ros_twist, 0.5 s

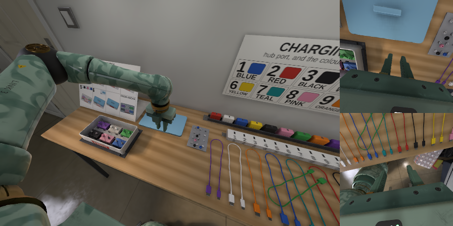R 304 -439 931, 1 0 -100, 0 -100 0, 56. L 487 170 847, 0 1 -100, -8 -100 -1, 22. Base. Camera 196 27 1255, 67 24 -70, 34 -94 0

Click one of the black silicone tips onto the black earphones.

right_twist: {linear: {x: 0.000, y: 0.000, z: 0.000}, angular: {x: 0.00, y: 0.00, z: 0.00}}
right_gripper: {position: 0.056}
left_twist: {linear: {x: 0.089, y: -0.224, z: -0.004}, angular: {x: 0.01, y: -0.01, z: 0.08}}
left_gripper: {position: 0.022}
cmd_vel: {linear: {x: 0.000, y: 0.000}, angular: {z: 0.000}}
